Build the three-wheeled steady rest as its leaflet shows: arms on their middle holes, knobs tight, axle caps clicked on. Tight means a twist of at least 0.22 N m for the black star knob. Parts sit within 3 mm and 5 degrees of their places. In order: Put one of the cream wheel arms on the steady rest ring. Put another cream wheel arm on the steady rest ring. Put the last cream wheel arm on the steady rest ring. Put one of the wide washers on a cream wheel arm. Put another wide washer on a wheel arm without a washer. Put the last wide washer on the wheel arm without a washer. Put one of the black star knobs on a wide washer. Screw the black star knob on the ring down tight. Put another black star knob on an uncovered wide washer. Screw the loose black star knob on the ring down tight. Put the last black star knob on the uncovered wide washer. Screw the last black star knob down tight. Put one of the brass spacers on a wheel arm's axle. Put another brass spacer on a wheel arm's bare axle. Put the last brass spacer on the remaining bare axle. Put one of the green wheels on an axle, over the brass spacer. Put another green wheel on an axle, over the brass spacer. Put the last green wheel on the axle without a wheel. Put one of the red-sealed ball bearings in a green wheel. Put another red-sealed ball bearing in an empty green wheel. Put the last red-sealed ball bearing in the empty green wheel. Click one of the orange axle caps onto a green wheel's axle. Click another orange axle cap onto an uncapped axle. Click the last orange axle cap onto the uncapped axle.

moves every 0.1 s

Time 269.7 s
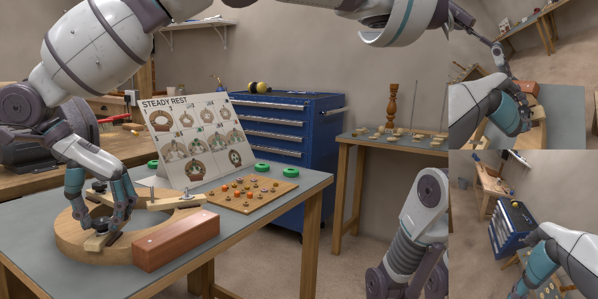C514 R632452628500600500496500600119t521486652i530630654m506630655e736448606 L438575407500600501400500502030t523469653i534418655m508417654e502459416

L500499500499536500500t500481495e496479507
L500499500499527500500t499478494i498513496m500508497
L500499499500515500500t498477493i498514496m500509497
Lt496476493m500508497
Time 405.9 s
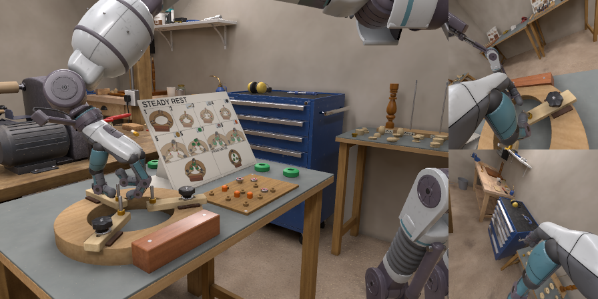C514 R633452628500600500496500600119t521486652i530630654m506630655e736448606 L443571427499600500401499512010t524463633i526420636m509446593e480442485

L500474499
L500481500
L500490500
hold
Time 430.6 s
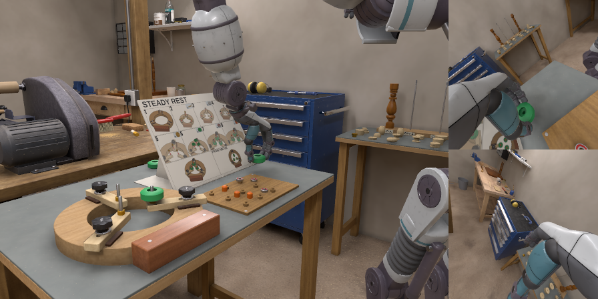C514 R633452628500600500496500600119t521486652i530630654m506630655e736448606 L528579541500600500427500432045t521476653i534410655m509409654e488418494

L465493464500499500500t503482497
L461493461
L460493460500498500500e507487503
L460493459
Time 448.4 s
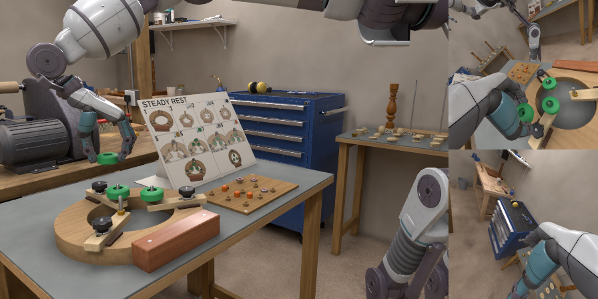C514 R633452628500600500496500600119t521486652i530630654m506630655e736448606 L427557458499600501406500466045t522476653i534412654m509409654e481445500

L525500450498507500500
L524500450498506500500e499504496
L522502454499506499500e498509493
L519505459499505499500e498511492
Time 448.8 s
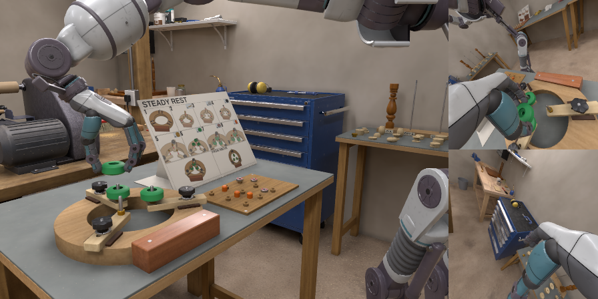C514 R633452628500600500496500600119t521486652i530630654m506630655e736448606 L437557437500600500403500475045t522476653i534412654m509409654e480446498

L515508468499503500500
L511512476
L507512486
L503510494
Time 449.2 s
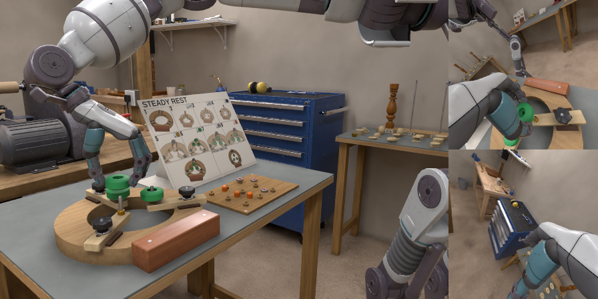C514 R633452628500600500496500600119t521486652i530630654m506630655e736448606 L442561426500600500403500477045t522476653i534412654m509409654e479450494

L501507498
L500504500
hold
L500501500
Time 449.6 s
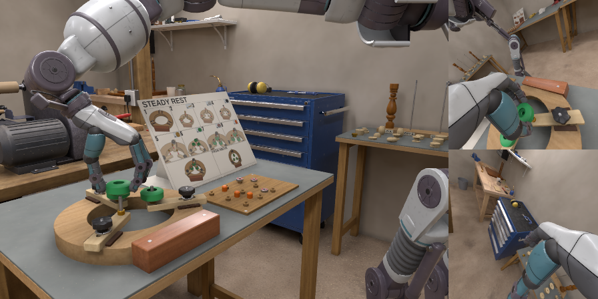C514 R633452628500600500496500600119t521486652i530630654m506630655e736448606 L442563426500600500403500477045t522476653i534412654m509409654e479451493

hold
hold
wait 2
L500501500
L501503499
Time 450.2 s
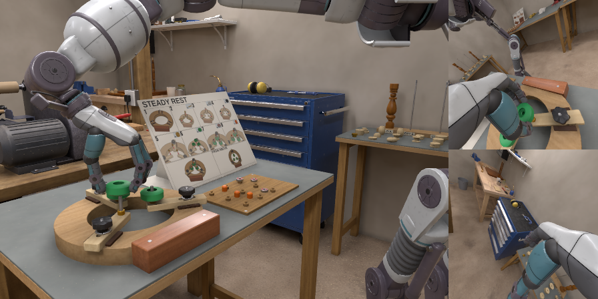C514 R633452628500600500496500600119t521486652i530630654m506630655e736448606 L442563426500600500403500477045t522476653i534412654m509409654e479451493

L501504499
L501504500t502482497i499508499m499510497
L500503500
L500503500
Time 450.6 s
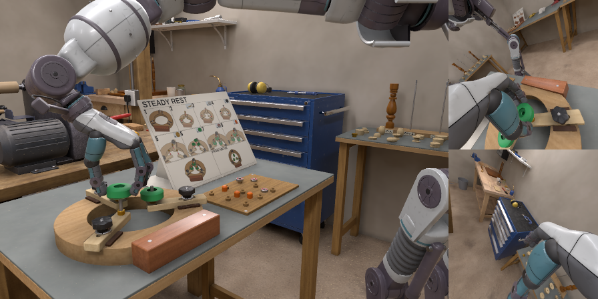C514 R633452628500600500496500600119t521486652i530630654m506630655e736448606 L442565425500600500403500477045t522476653i534412655m509410654e479452492

L500503500
L500503500
L500502500
hold
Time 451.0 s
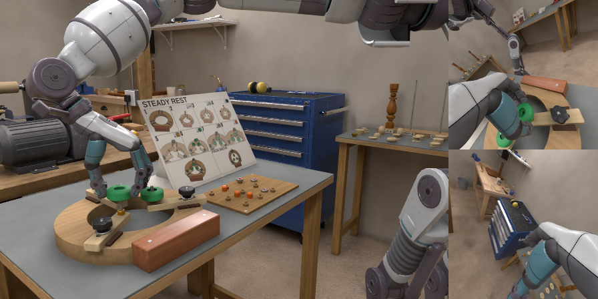C514 R633452628500600500496500600119t521486652i530630654m506630655e736448606 L442566425500600500403500477045t522476653i534412655m509410654e479453492

hold
hold
L500504500
L500508500
L500510500
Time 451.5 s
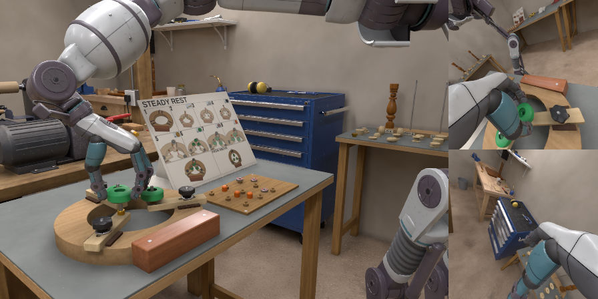C514 R633452628500600500496500600119t521486652i530630654m506630655e736448606 L442568425500600500403500477045t522476653i534412655m509410654e479454491

L500509500
L500508500t500482497
L500506500
L500505500
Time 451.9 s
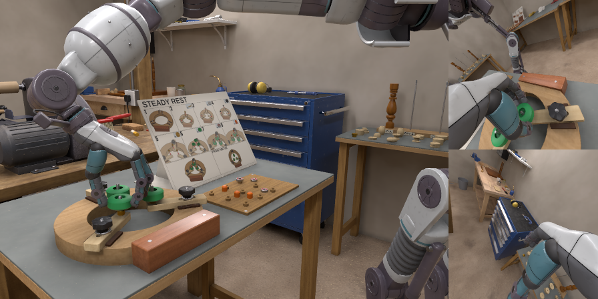C514 R633452628500600500496500600119t521486652i530630654m506630655e736448606 L442572425500600500403500477045t522476653i534412655m509410654e479455489

L500505500
L500504500
L500502499
L500501499
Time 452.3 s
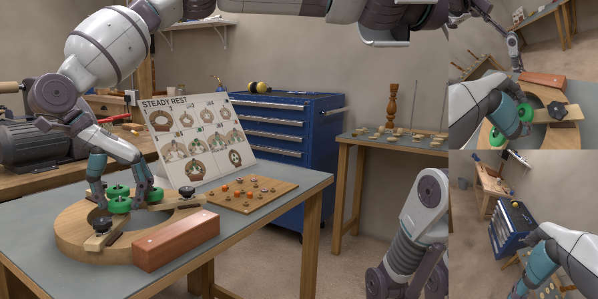C514 R633452628500600500496500600119t521486652i530630654m506630655e736448606 L442573425500600500403500477045t522476653i534412655m509410654e479456488

hold
hold
Lt500491499i499504499m500505499
Lt500499500i500501500m500501500
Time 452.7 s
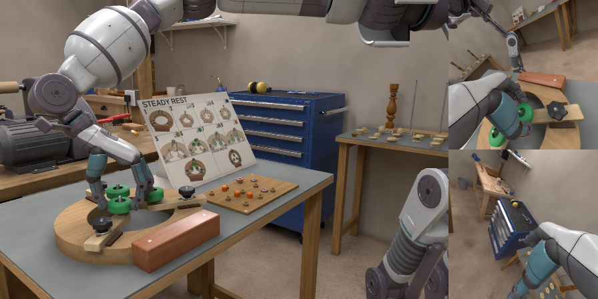C514 R633452628500600500496500600119t521486652i530630654m506630655e736448606 L442573425500600500403500477046t521477653i534412655m509409654e479456488

Lt500501500i500499500m500499500
Li500499500
Lt500501500i500499500m500499500
Li500499500m500499500
Lt500504500i500494500m500495500
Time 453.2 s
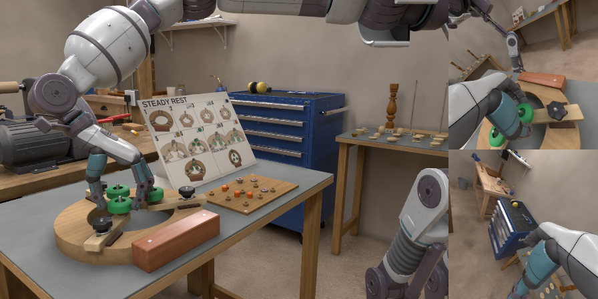C514 R633452628500600500496500600119t521486652i530630654m506630655e736448606 L442573425500600500403500477049t521479653i534410655m508408654e479456488

Lt500506500i500491500m500492500
Lt500504500i500493500m500495500
Lt500501500
Li499499500
hold
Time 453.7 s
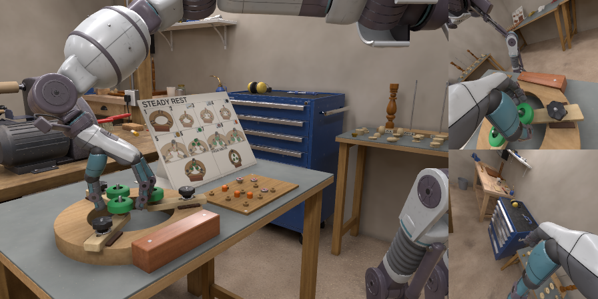C514 R633452628500600500496500600119t521486652i530630654m506630655e736448606 L442573425500600500403500477061t521483653i534402655m509401655e479456488

L500498500t500499500
L500495500
L500491500
L500486500
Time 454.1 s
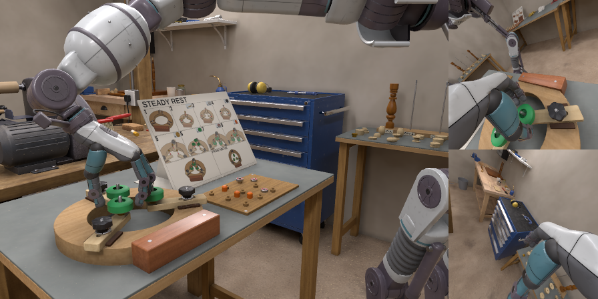C514 R633452628500600500496500600119t521486652i530630654m506630655e736448606 L442571425500600500403500477060t521482653i533402655m509401655e479455489

L500480501
L500475501
L500475500
L501480500
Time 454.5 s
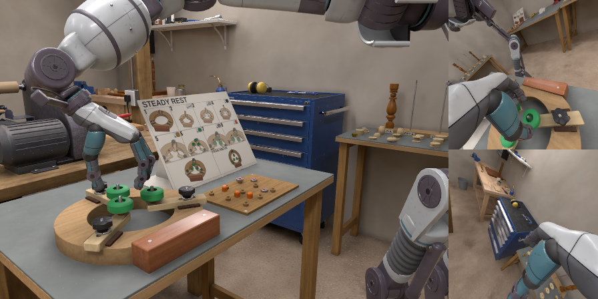C514 R633452628500600500496500600119t521486652i530630654m506630655e736448606 L442561425499600500403499477060t521482653i533402655m509401655e479451493

L500487500
hold
hold
hold
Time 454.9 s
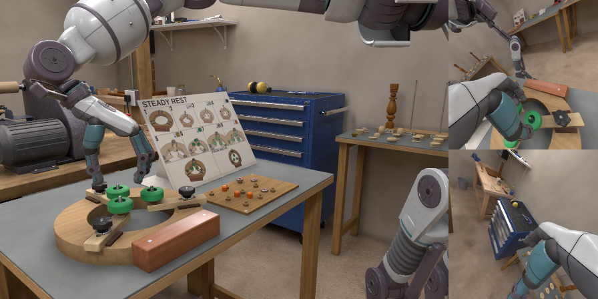C514 R633452628500600500496500600119t521486652i530630654m506630655e736448606 L442559425500600500403500477060t521482653i533402655m509401655e480449495

hold
hold
Lt500503501i499495501m500506498
Lt500513502i496486502m499522486
Lt500523500i494475500m499537465
